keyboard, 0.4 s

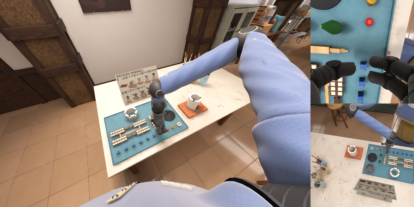R 17 687 386, 0 100 0, 46 0 -89, 21, tips 0 -22 158, 15 21 160, -15 21 160. Base. Head -3 47. Camera 780, 0 74 68, 100 0 0

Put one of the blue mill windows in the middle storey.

> a23 f36 s19 x1
